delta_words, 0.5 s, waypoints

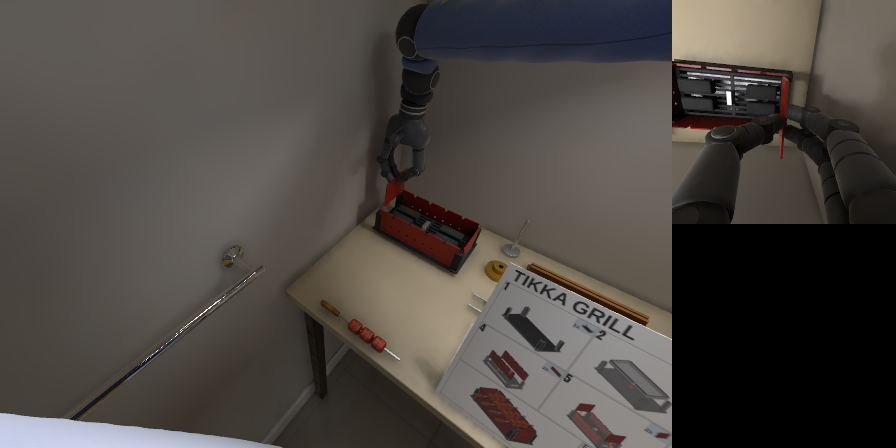R 168 485 696, -5 100 2, -78 -5 62, 0, tips 0 -11 175, 15 9 177, -15 9 177. Base. Camera 662, 0 69 72, 100 0 0

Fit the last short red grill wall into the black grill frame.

R left 6 down 3 away 5 cw 1t500518491i500486494m500486493 B500500501
